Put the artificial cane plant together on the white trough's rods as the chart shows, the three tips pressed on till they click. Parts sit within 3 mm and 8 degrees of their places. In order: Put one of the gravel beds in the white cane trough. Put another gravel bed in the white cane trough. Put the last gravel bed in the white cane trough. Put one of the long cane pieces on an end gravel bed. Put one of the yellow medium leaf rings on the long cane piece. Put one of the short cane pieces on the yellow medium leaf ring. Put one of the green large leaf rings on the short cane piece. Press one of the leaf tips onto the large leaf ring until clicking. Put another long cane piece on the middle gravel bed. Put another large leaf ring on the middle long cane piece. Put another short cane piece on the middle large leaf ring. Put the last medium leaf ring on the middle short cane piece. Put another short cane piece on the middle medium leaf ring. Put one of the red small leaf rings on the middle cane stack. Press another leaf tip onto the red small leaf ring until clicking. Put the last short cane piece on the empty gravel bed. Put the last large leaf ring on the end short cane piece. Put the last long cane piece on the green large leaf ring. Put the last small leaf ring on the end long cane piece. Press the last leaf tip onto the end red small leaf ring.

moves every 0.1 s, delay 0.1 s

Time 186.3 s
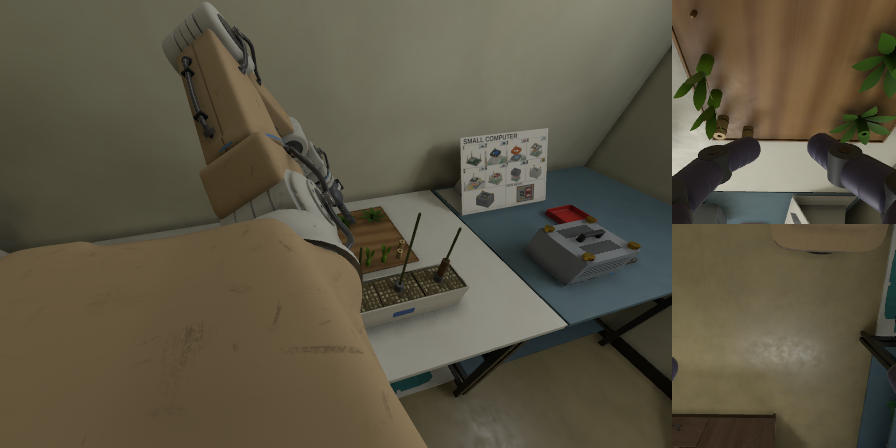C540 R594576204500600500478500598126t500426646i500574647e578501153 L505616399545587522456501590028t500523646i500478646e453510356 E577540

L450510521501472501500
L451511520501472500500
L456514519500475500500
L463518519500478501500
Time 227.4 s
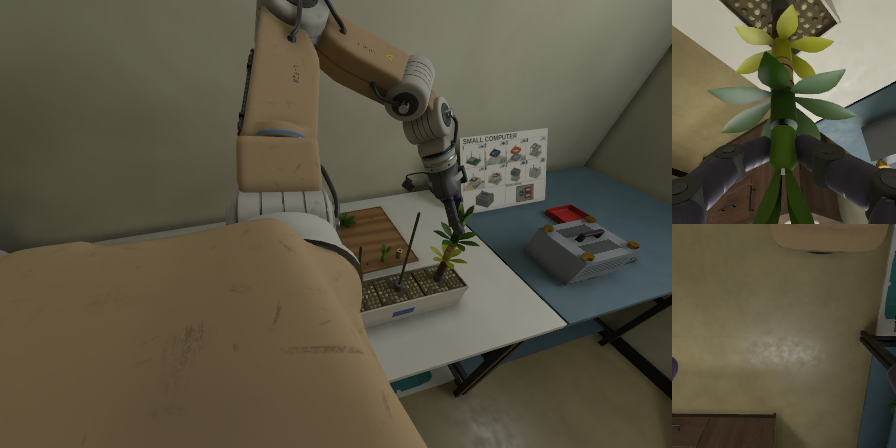C540 R594576204500600500478500598126t500426646i500574647e577501154 L568586350546586479543500590008t500513645i500487646e484501360 E577540

L497503500t500478489i500531483
Li500531482
Lt500479489
hold
L497500499
L497498499
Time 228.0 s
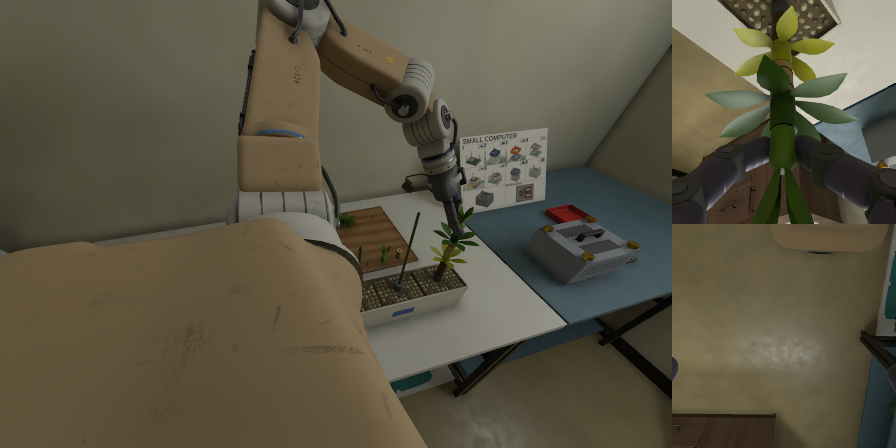C540 R594576204500600500478500598126t500426646i500574647e577501154 L568586350546586479543500590008t500512645i500488645e484501360 E577540

L497497500
L497496500
hold
L497496499
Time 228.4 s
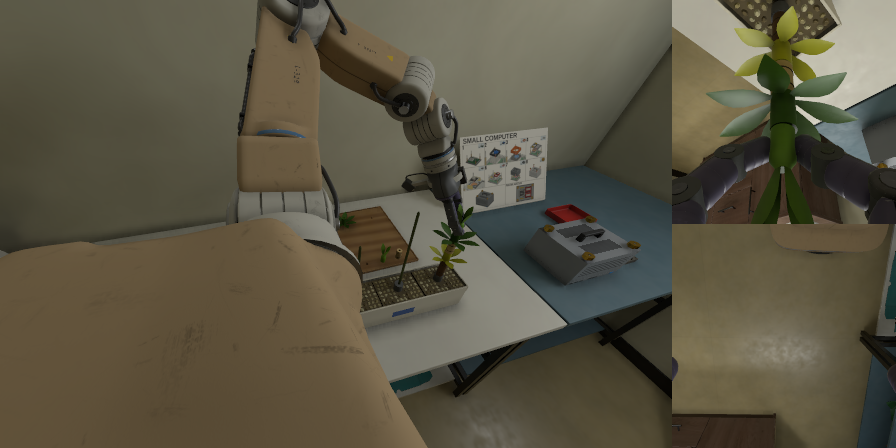C540 R594576204500600500478500598126t500426646i500574647e577501154 L568586350545587479543500590008t500512645i500488646e483501359 E577540

hold
hold
Lt500489495i500517493
Lt500500499i500501500
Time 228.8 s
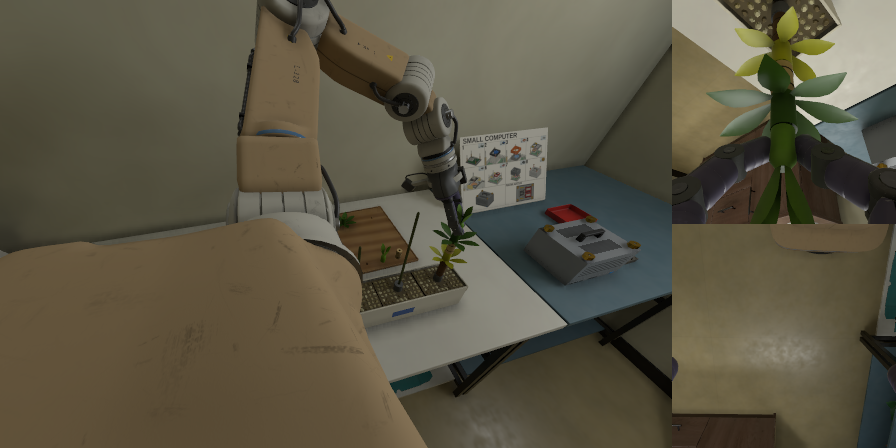C540 R594576204500600500478500598126t500426646i500574647e577501153 L568586350545587479543500590009t500513645i500487646e483501359 E577540

Lt500502500i500498500
Lt500503500i500496500
Li500497499
hold
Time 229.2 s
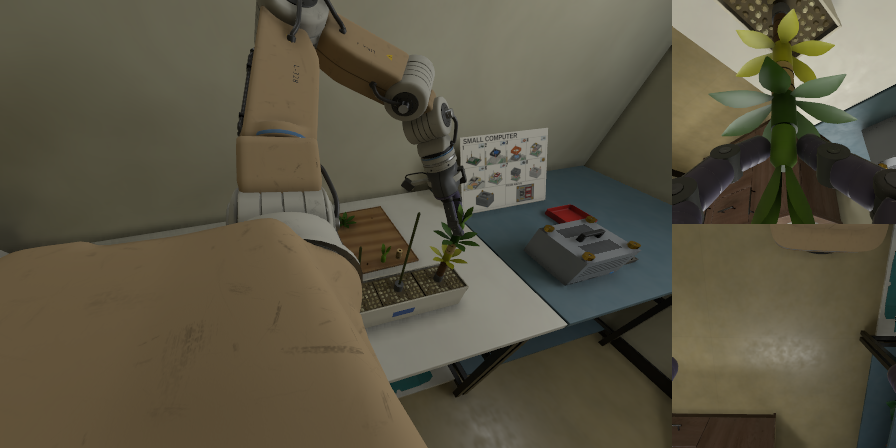C540 R594576204500600500478500598126t500426646i500574647e577501154 L568586350545587479543500590016t500516645i500484646e483500359 E577540

Lt500501500
Lt500502500i500499500
Li500498501
Lt500502501
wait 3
L493492501t500504500i500496500
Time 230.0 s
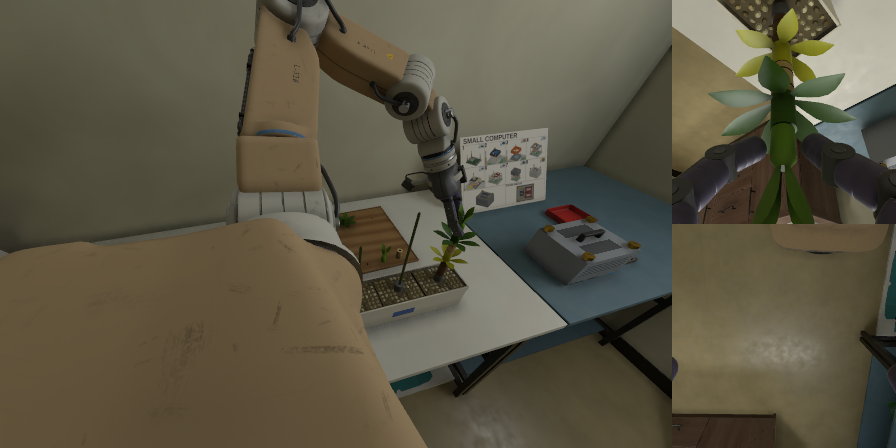C540 R594576204500600500478500598126t500426646i500574647e577501154 L568586350545587479543500590021t500519646i500481647e484500359 E577540

L485484505
L476478512
L469478519e473492490
L464491525500499501500
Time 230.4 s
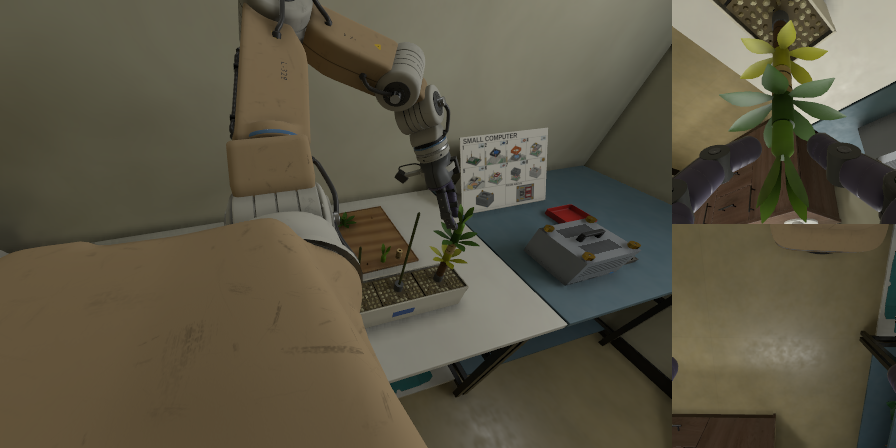C540 R594576204500600500478500598126t500426646i500574647e577501154 L559578356546586479543500590029t500523646i500478647e473498357 E577540

L462506530500497501500
L461519532500495500500
L462526529500495500500
L462529528500494501500
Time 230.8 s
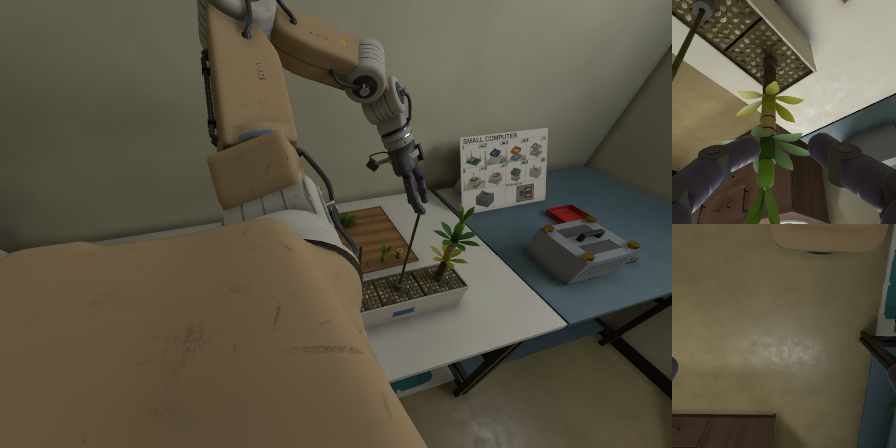C540 R594576204500600500478500598126t500426646i500574647e577501154 L546583367547586480538500592029t500523646i500478647e463502356 E577540

L463529528501494501500
L462530528501494501500
L463529528501494501500
L463529528501494500500
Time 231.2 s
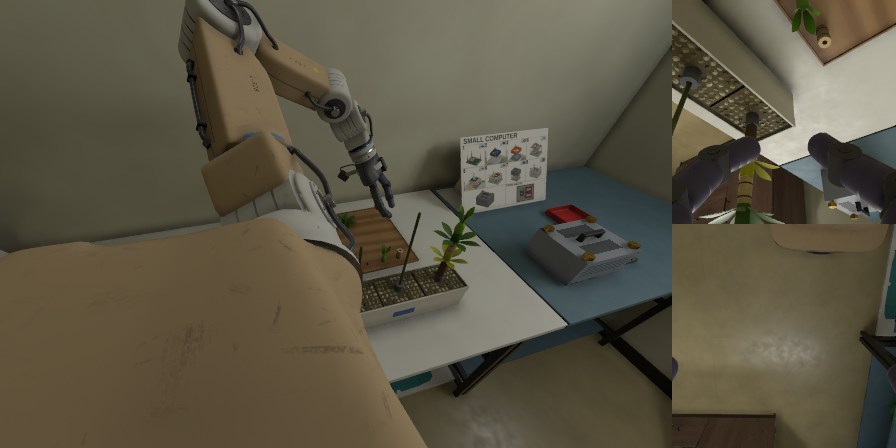C540 R594576204500600500478500598126t500426646i500574647e577501154 L529598381548587485530500595029t500523646i500478647e458506357 E577540

L462529528501494500500
L460528523500493501500
L457528518500492501500
L454527506501492500500
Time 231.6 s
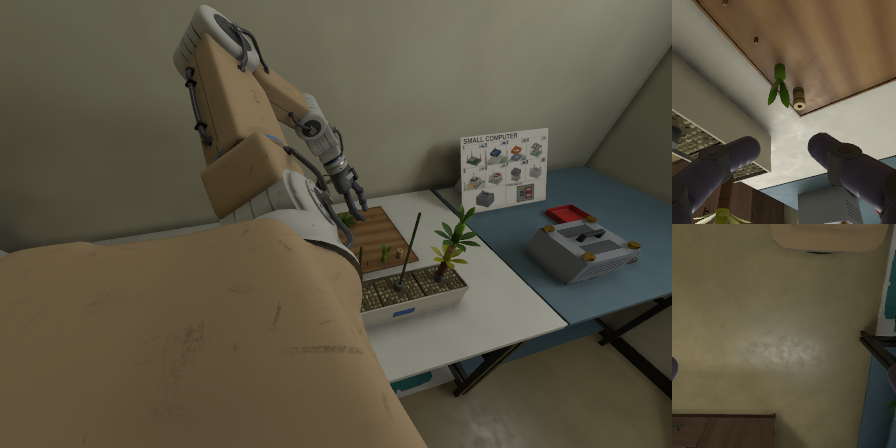C540 R594576204500600500478500598126t500426646i500574647e577501153 L513610391549587489521501598029t500523646i500477647e455512358 E577540

L453523493501492500500
L454517479501493500500
L455512469500493500500
L459508462500493500500
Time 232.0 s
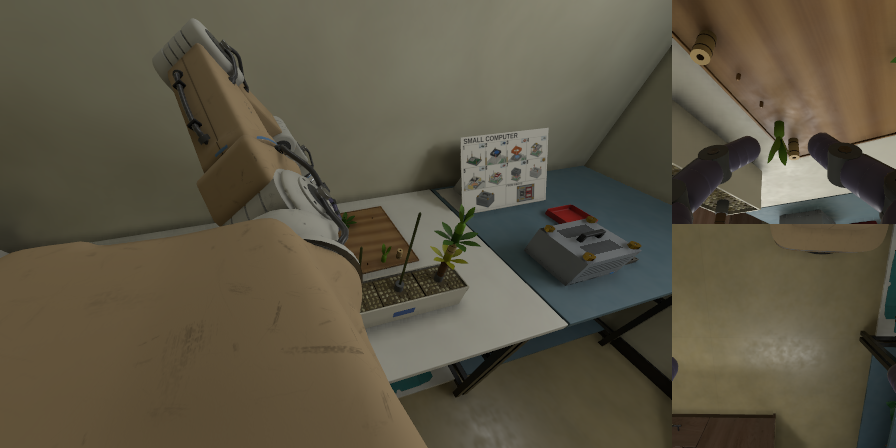C540 R594576204500600500478500598126t500426646i500574647e578501153 L497618387550586494512500599029t500523646i500477647e446512353 E577540

L462508459500494501500
L468511461500495501500
L474515465500496500500
L486519477500497500500
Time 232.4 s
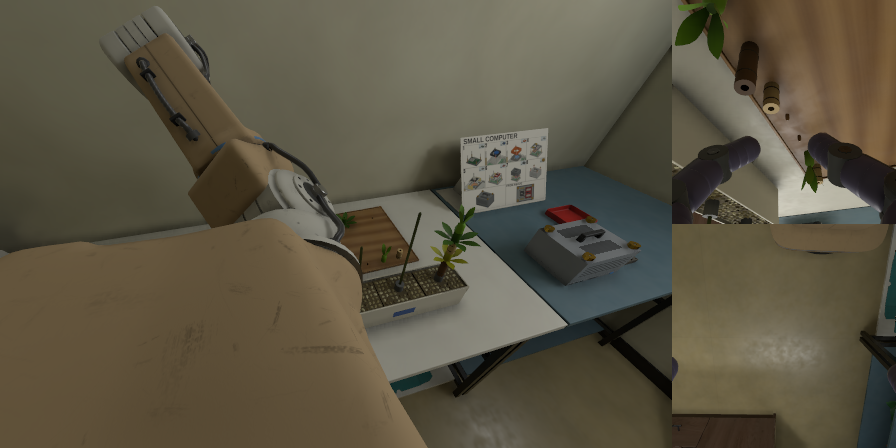C540 R594576204500600500478500598126t500426646i500574647e578501154 L482623372550587499503500600029t500523646i500477647e439511346 E577540

L498519489
L502513496
hold
hold
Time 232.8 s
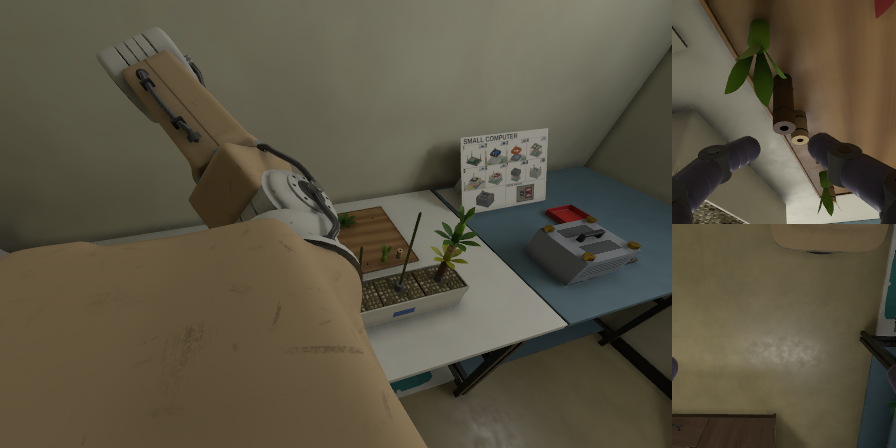C540 R595576204500600500478500598126t500426646i500574647e578501154 L481630367550587500501500600029t500523646i500477647e438515347 E577540

hold
L503505499
L506512500
L509518500
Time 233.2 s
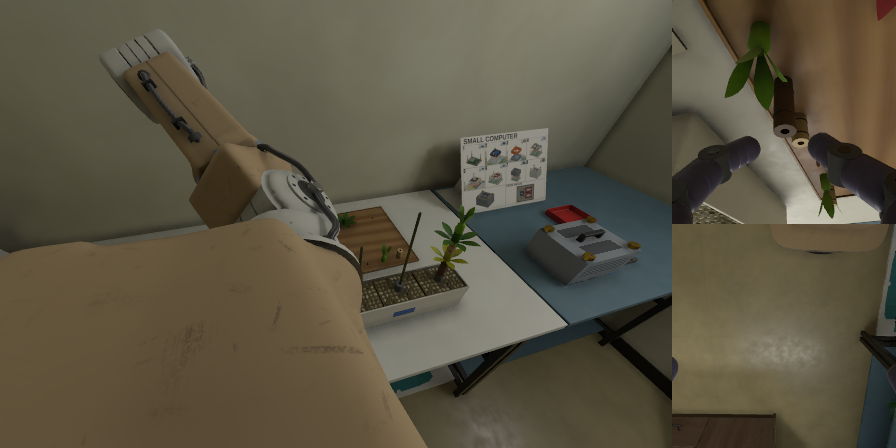C540 R594576204500600500478500598126t500426646i500574647e578501154 L482631368550587500501500600029t500523646i500477647e439517349 E577540

L509520499t500498500i500501500
L507519499t500495498i500506498
L505515499t500499500i500501500
L502509499i500501500
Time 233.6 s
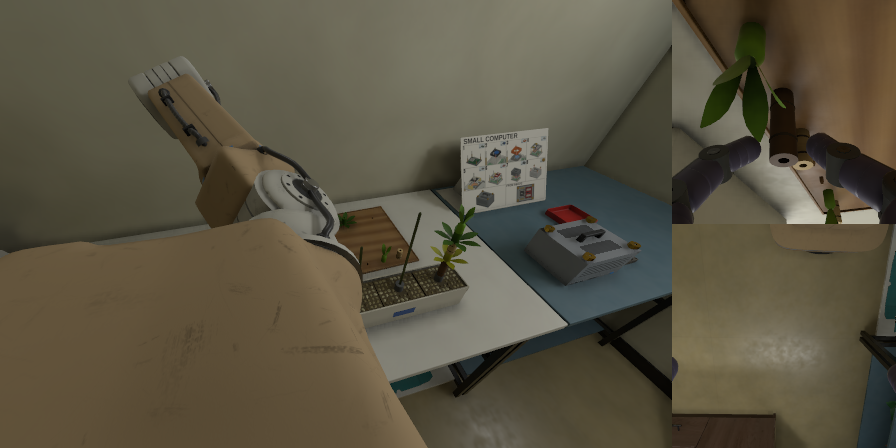C540 R594576204500600500478500598126t500426646i500574647e578501154 L485640368550587499501500600023t500520645i500481646e440525353 E577540

L501505499t500501501i500499501
hold
hold
hold
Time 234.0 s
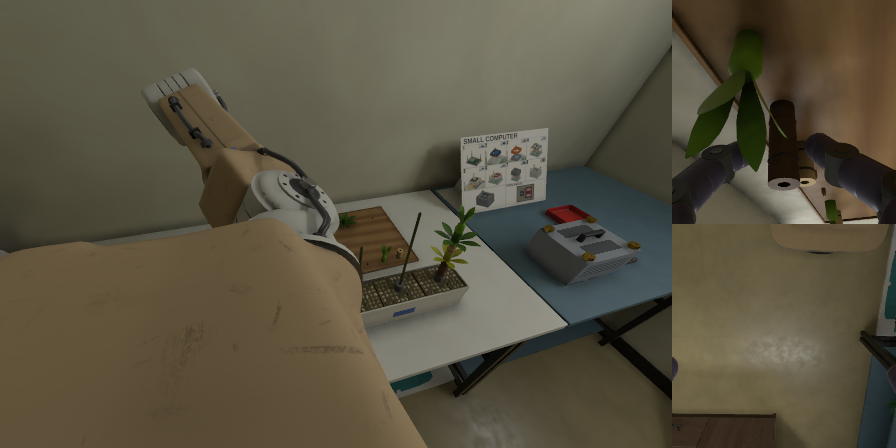C540 R594576204500600500478500598126t500426646i500574647e578501154 L486642368550587500501500600024t500521646i500480647e441526354 E577540

Lt500494500i500505500
hold
Lt500494500i500505500
Lt500494500i500505500
Lt500497499i500504499
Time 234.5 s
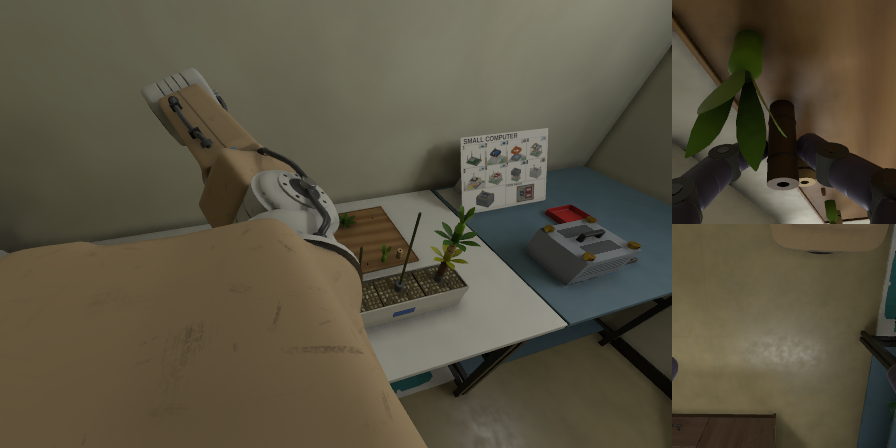C540 R594576204500600500478500598126t500426646i500574647e578501154 L486642368550587500501500600014t500515647i500483647e441526354 E577540

Lt500492496i500513495
Lt500487493i500521490
Lt500485493i500523489
L500497499
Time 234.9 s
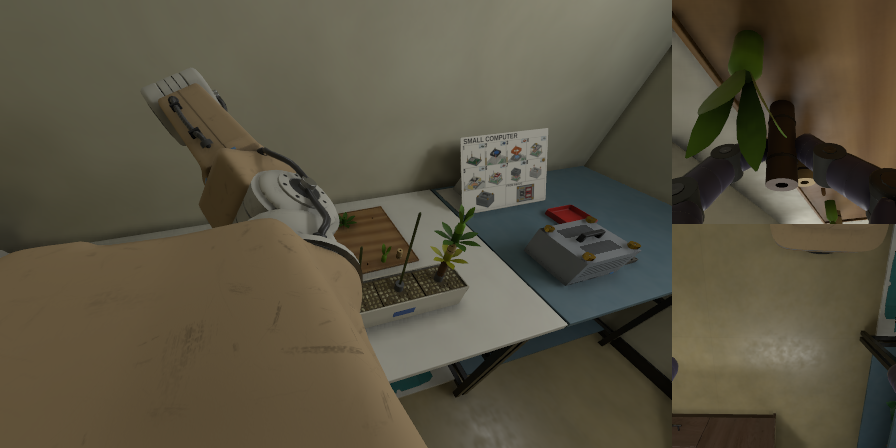C540 R594576204500600500478500598126t500426646i500574647e578501154 L486642368550587500501500600011t500513646i500485646e441526354 E577540

L500495499
L499491499
L499487498
L499482498
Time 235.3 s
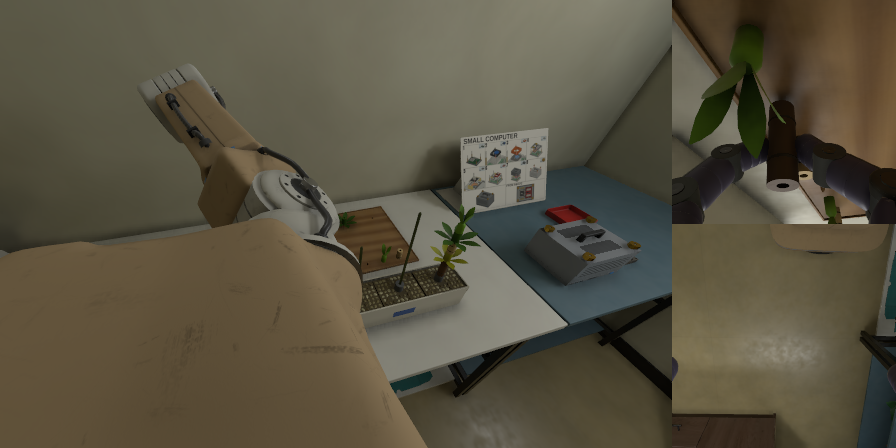C540 R594576204500600500478500598126t500426646i500574647e578501154 L486639367550587500501500600011t500513646i500485646e440524353 E577540

L499480499
L500480499
L500483499
L499488499
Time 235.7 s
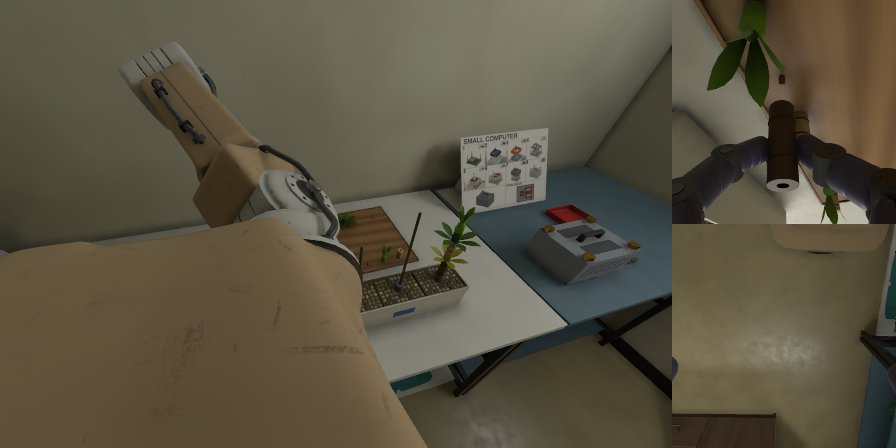C540 R594576204500600500478500598126t500426646i500574647e578501154 L486631368549587500501500600011t500513646i500486646e440517350 E577540

hold
hold
hold
hold
L500488499500503500500
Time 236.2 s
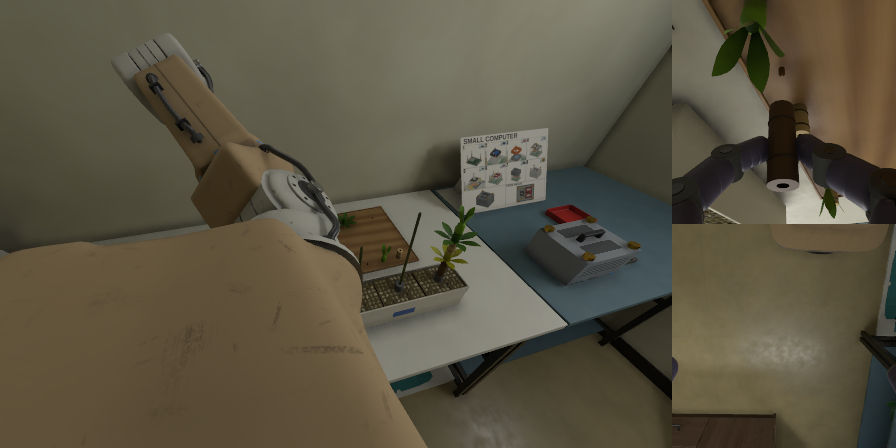C540 R594576204500600500478500598126t500426646i500574647e578501154 L486631367550587500501500600011t500513646i500486646e440516350 E577540

L502476499500506500500
L506463498500511500500
L512456496500514500500
L521453493500516499500
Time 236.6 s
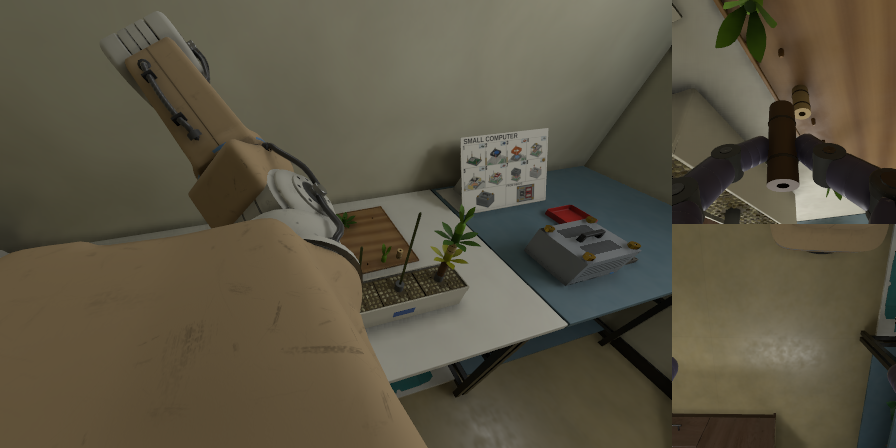C540 R595576204500600500478500598126t500426646i500574647e578501154 L489618367549587493515500599011t500513646i500486646e443505346 E577540

L529453491499517499500
L534453490499517499500
L536454489499517500500
L537454489500518499500
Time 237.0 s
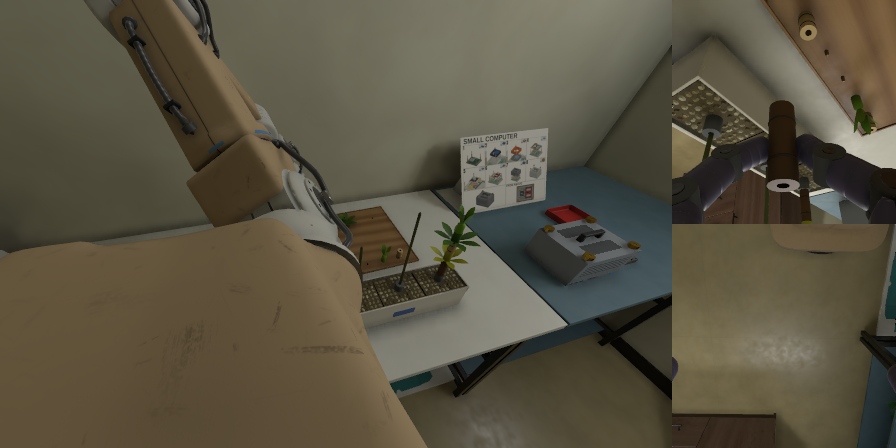C540 R594576204500600500478500598126t500426646i500574647e578501154 L500601363546587483535500594011t500513646i500486646e450493341 E577540

L536455489500517499500
L536455489499517499500e507491496
L536455489499517499500e500501502
L537454489499517499500e500506508
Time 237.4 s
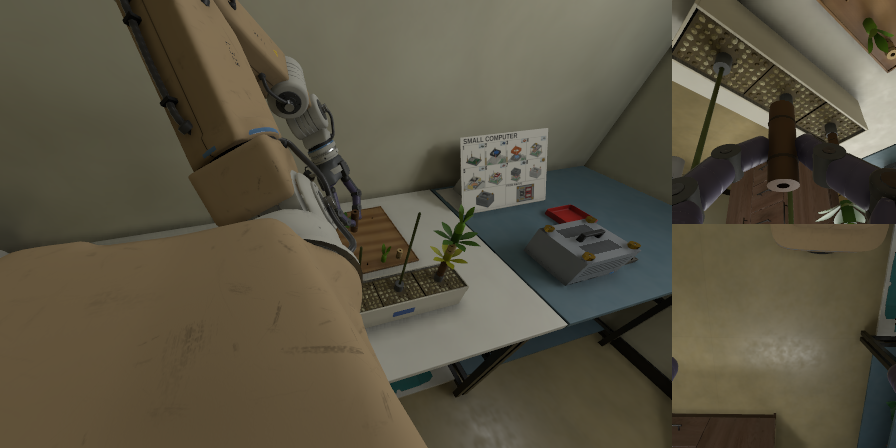C540 R594576204500600500478500598126t500426646i500574647e577501154 L515583359540587472557500582011t500513646i500486646e454488339 E577540

L537455489500517499500e507506513
L537455488500517499500e515505516
L536457487500516499500e522503517
L532465480499514499500e521504516
